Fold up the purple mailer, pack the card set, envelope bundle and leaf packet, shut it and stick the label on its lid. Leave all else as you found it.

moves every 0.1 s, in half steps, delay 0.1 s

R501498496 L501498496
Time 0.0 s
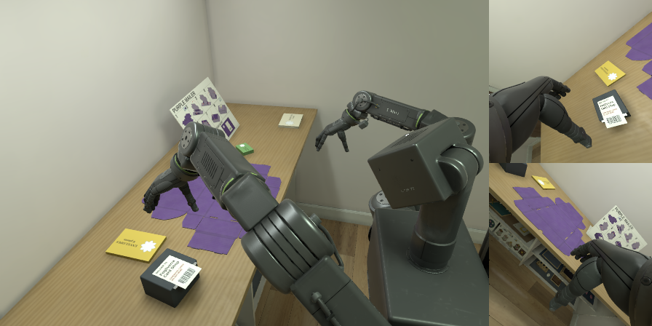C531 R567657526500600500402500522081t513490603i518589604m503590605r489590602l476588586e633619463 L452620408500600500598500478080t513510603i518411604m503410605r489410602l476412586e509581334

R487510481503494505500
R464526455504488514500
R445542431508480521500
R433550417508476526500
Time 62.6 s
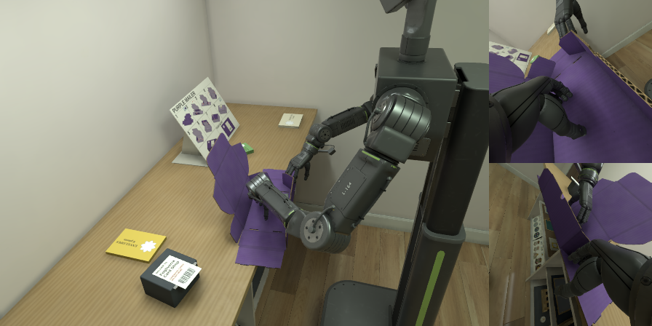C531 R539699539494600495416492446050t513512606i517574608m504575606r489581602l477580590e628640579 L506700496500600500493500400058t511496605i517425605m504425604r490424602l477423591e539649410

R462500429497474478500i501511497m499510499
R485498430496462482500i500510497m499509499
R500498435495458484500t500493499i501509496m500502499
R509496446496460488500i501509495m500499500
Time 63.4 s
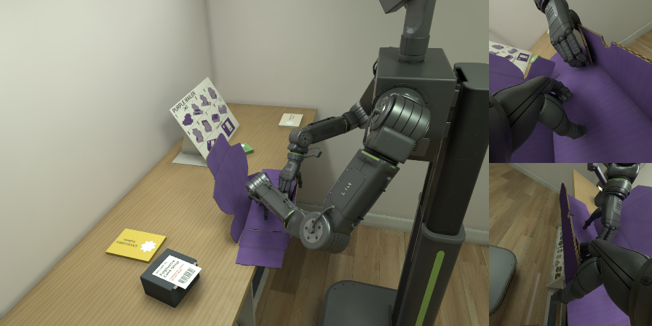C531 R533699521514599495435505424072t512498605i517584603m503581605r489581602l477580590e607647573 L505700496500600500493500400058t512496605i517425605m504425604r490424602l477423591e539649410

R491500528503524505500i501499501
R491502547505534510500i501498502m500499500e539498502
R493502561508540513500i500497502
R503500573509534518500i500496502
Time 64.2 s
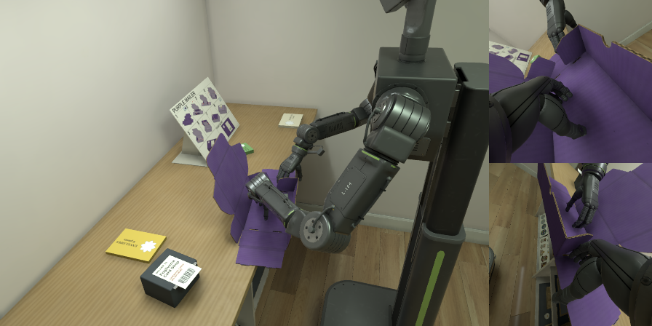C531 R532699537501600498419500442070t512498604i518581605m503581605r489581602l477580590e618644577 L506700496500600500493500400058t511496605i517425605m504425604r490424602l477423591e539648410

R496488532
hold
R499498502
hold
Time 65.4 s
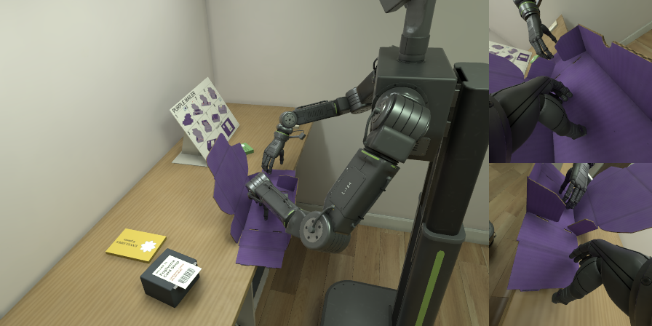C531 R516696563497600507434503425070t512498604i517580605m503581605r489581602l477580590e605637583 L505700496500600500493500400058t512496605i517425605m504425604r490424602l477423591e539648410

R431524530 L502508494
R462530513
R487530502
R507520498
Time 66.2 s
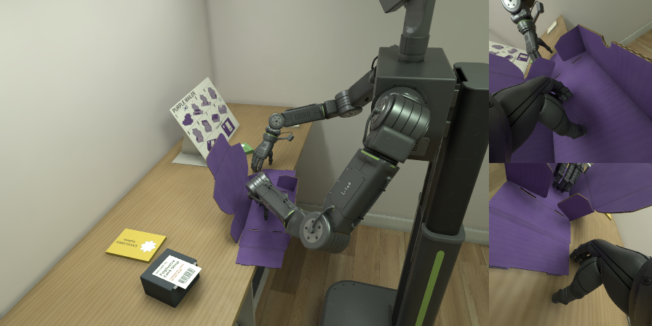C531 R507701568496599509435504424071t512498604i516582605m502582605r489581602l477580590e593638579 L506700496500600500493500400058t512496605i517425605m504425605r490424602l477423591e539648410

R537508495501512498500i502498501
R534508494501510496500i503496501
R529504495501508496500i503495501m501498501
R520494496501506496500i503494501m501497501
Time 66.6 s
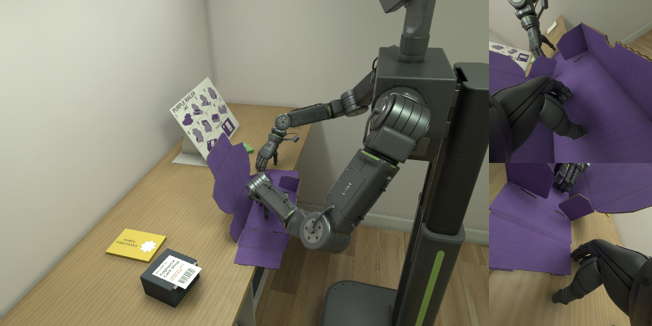C531 R512701568496599509431504428073t512498604i516584605m503582605r489581602l477580590e599638581 L506700496500600500493500400059t512497605i518425605m504425604r490424602l477423591e539648410

R516482497499504497500t500498500i503496501m501499501r500502500l500503499
R527468490491502503500i503497501 L499510496
R547460480480502508500t500497500i502499501m500503500r500503500l500503499 L499512496
R575460466468504515500i502501501m499504500l499502499
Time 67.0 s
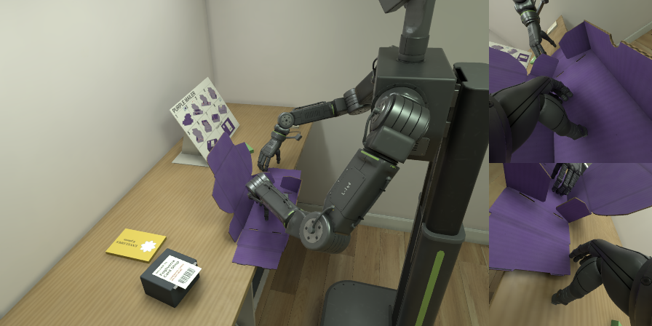C531 R515698567496600507429502430072t512496604i519581606m504581606r489583602l477583589e602638583 L506700496500600500493500400060t513498605i518425605m504425604r490424602l477423591e539648410

R587464461463504517500t500498500i499503500r500502500 L501514496
R568476468470504513500i498503499
hold
hold
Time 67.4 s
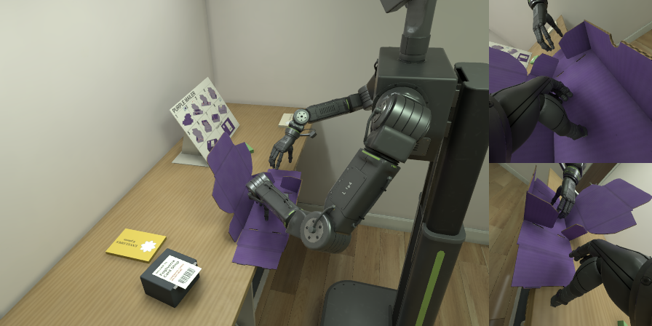C531 R527693561487599490428484433078t512494604i518583606m503585606r489585602l477583588e617635586 L506700496500600500493500400060t512498605i518425605m504425604r490424602l477423591e539648410

hold
R501500498498500499500
hold
hold
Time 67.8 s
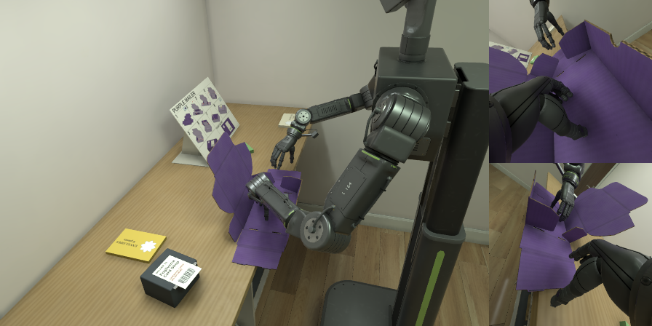C531 R527692561487598488428483433077t512494604i518581607m503585606r489585602l477583588e619635586 L506700496500600500493500400060t512498604i518425605m504425604r490424602l477423591e539648410

hold
R540504475491498510500t500499500i500505499m500501500r500501500l500502499
R573508457484496518500
R575510457484498518500l500502499
R549506474
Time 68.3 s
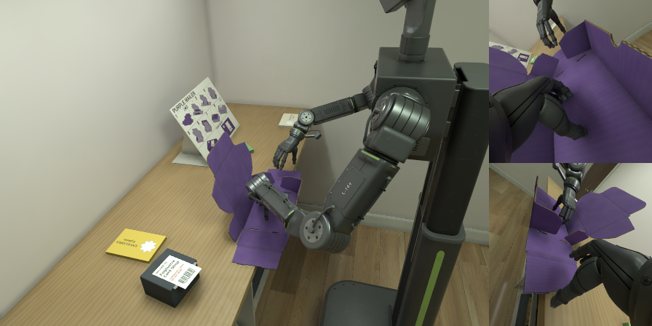C531 R532693558484597484429477433079t512493604i517584606m503585606r489586602l477584588e624634585 L506700496500600500493500400060t513498604i518425605m504425604r490424602l477423591e539648410

hold
hold
hold
hold
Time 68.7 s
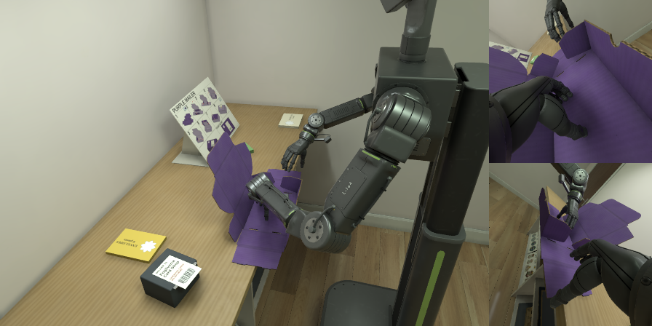C531 R538694555479596480430471434080t512493604i518585606m503586606r489586602l477585587e630634584 L506700496500600500493500400060t512498604i518425605m504425604r490424602l477423591e539648410

hold
hold
R499500497
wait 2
R532508481491500510500t500499500m500501500r500501500l500501500
R564518466481500519500t500498499i500503499m500502499r500502500l500502499
R590528458474506529500r500502500
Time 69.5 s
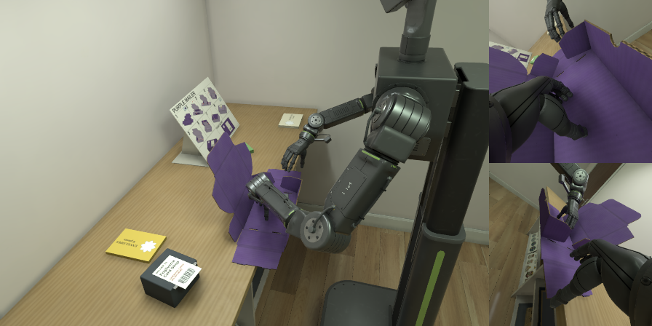C531 R538694554478595479431470434080t512492604i518585606m503586606r489586602l477585587e631634584 L506700496500600500493500400060t512498604i518425605m504425604r490424602l477423591e539648410

R592536465472510533500t500499500i500503499m500502500r500503500
R584542475472516535500t500499500r500502500
R573548482472520535500i500503499m500502500l500501499
R561556488474524536500
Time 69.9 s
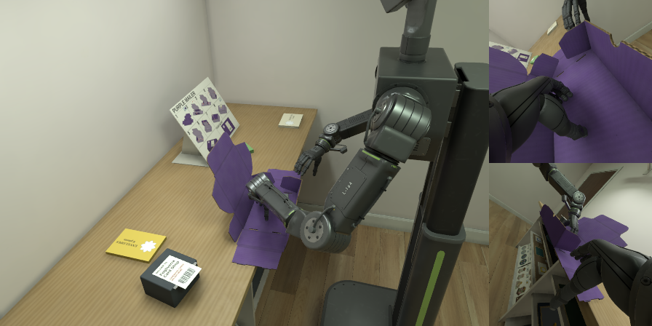C531 R551698548462586467435449443081t512491604i518587605m503588605r489589602l477587586e646639571 L506700496500600500493500400060t512498604i518425605m504425604r490424602l477423591e539648410

R547566492474526536500
R527580494476528534500
R505588497479528533500
R471580505482524528500
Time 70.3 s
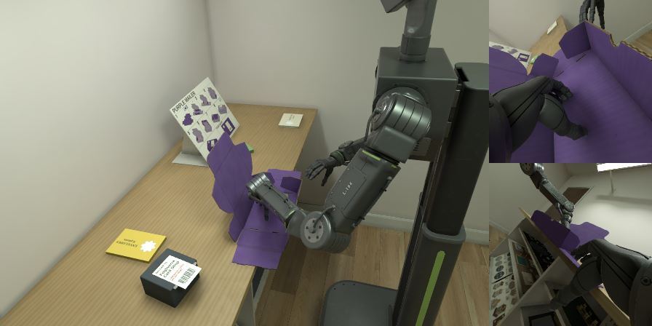C531 R559708547441571461441430461081t512490603i518589604m503590605r489590602l477585587e650648551 L506700496500600500493500400060t512498604i518425605m504425604r490424602l477423591e539648410

R441558514487516521500
R428516520
R434474520496498505500e461506523
R453436516499486502500e503490537
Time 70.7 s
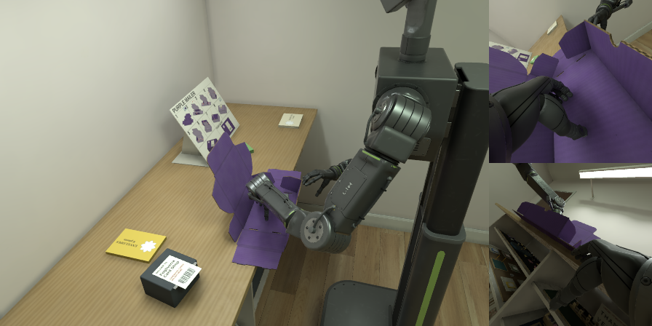C531 R553717548428558463448419473081t512490603i518589604m503590605r489590602l477585587e635657544 L506700496500600500493500400060t512498604i518425605m504425604r490424602l477423591e539648410

R468414506500476500500e521478551
R473404498502464501500e520474561
R472402489501456498500m499500500r500499500l499502499e506472571
R466408481503452497500t500505501i500497501m500499500e484474573
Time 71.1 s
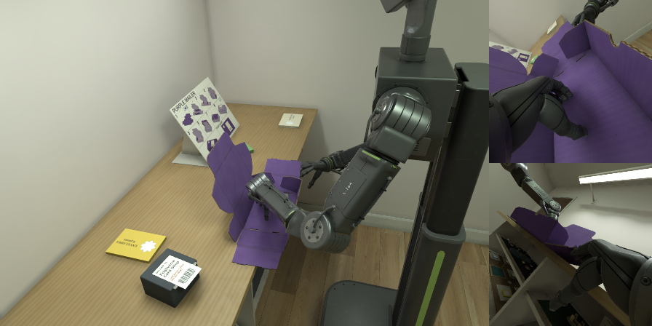C531 R546706550432558456451419468081t512490603i518589604m504588605r489589602l477585587e636655551 L506700496500600500493500400060t512498604i518425605m504425604r490424602l477423591e539648410

R462412475501450496500r500498500l499501500e466476571
R460420468503448497500t500506502i500498501m500497500
R457428463503448499500t500499500i500501499r500498500l500499501
R459436457503448499500t500499500i500503499e430486553
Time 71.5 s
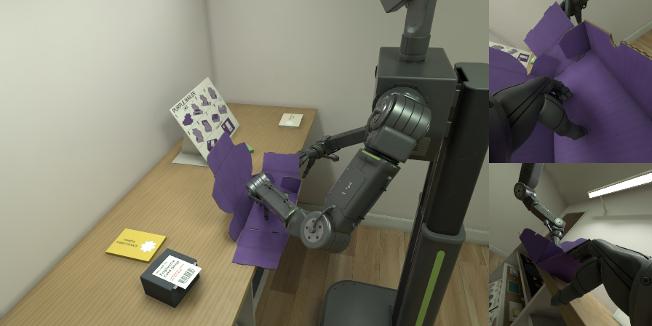C531 R541692546447560440460420455078t512495605i517583606m504587605r489587602l476586587e632651562 L506700496500600500493500400060t512498604i518425605m504425604r490424602l477423591e539648410

R459442453505450497500t501500500i500503499m500498500r500498500e422480557
R461448447508452496500t500503501i501505499m500499500r500497500l500498501e419470560
R461454445513454494500t500505501i501503499e419468553
R468464445521464492500
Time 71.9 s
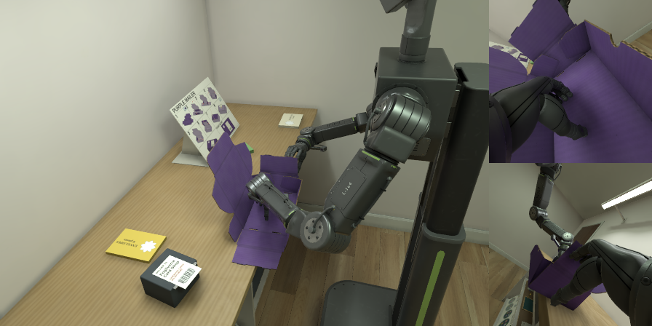C531 R535682538467562429474422444076t513495605i517582606m503585605r489585602l477584588e620648571 L506700496500600500493500400060t512498604i518425605m504425604r490424602l477423591e539649410

R473474447531476489500m500499500
R483484450538490487500t500501500i500501500
R490492454538504487500t500501500m500499500
R500500462535520488500
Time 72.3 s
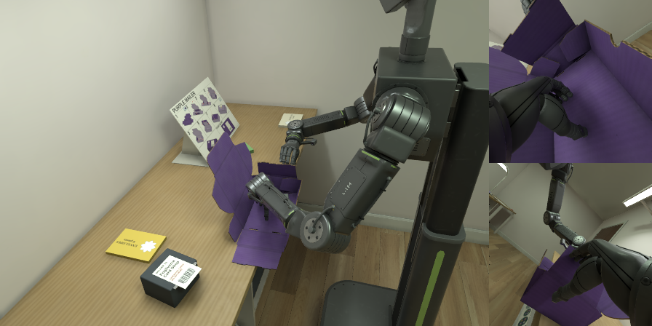C531 R531678530482573435480432429072t513499606i518583606m503583605r489583602l477582589e612644577 L506700496500600500493500400060t513498604i518425605m504425604r490424602l477423591e539649410

R507508466529532489500
R512512470525540489500
R513514473520544492500
R513512475515546494500
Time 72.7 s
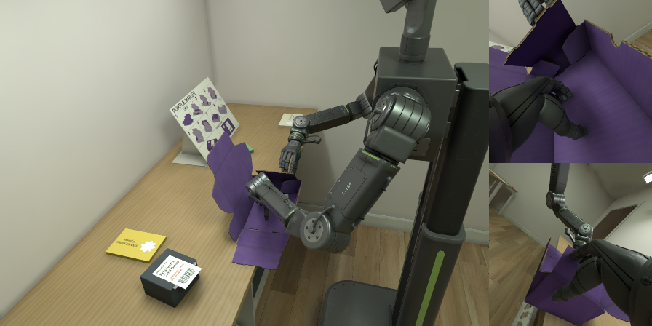C531 R531679525480585451466448422071t513500606i518584606m503583605r489583602l477582589e616640581 L506700496500600500493500400060t512498604i518425605m504425604r490424602l477423591e539649410

R514510477507548498500e545480511
R516510478500550500500e547486505
R518510478496550501500e551496494
R518510477493550502500e561518468
